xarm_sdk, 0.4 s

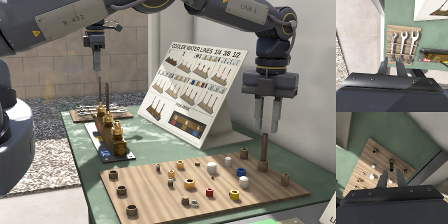R 671 -202 898, 0 0 -100, 64 -77 0, 24. L 409 492 950, 0 0 -100, 0 -100 0, 24. Base. Camera 195 -843 1131, 34 91 -26, 94 -35 1
right.set_servo_cartesian([670.9, -201.6, 898.4, 179.9, 0.3, 40.0])
right.set_gripper_position(187)
left.set_servo_cartesian([408.7, 491.8, 950.4, 179.9, 0.2, -0.1])
left.set_gripper_position(183)
base.move(0.0, 0.0, 0.0)

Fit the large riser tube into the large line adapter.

right.set_servo_cartesian([671.3, -200.6, 889.4, 179.7, 0.2, 40.0])
left.set_servo_cartesian([409.0, 491.7, 950.4, 179.9, 0.2, -0.1])
base.move(0.0, -0.1, 0.0)
